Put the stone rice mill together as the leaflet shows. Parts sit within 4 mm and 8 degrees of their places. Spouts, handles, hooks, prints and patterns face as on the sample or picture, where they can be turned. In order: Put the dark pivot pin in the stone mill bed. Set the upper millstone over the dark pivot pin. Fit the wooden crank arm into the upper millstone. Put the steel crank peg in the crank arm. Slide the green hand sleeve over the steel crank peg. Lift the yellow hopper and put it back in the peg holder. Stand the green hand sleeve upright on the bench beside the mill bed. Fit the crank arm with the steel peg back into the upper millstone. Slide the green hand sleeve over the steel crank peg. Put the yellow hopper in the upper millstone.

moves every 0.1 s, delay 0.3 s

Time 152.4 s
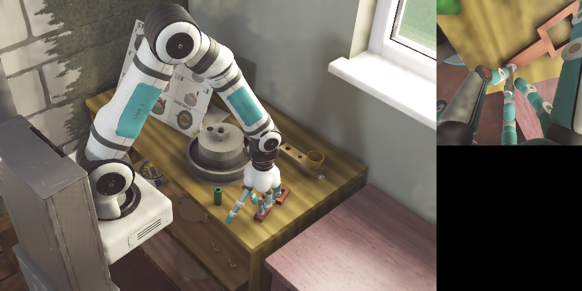C541 R525785512500600500585500447011t500487647i613464629m508512647r492511648l387463629e472638491

Rt500508494i496501503m495493495r506493494l504501504
Rt500512493i493502506m494492494r507491494l507502506
Rt500511494i494502505l507503506
Ri494502505l506502505
Ri494502505l506502505
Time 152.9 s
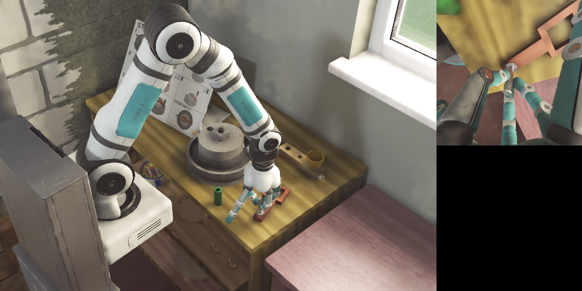C541 R525785512500600500585500447007t500489646i610464632m507510647r493509647l389464631e472638491

Ri494502505l506502505
R500499500i494502504l506502504
R502499501l503501502
R503498503
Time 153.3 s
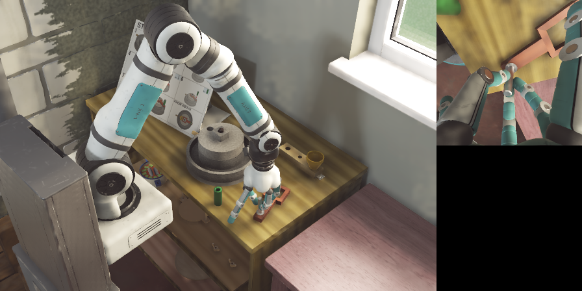C541 R525785512500600500585500447007t500489646i604466637m507509646r493509647l396466637e472638491

R502497502i496501502l502501501
R500496500i495502503
R499495499l503501502
R499495499i496502502l504501502
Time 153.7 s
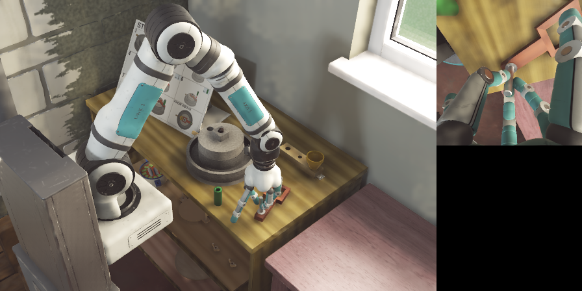C541 R526785513500600500585500447007t500489646i598468641m507509646r493509647l401468640e472638491

hold
hold
Ri497501501r506492494l502501501
hold
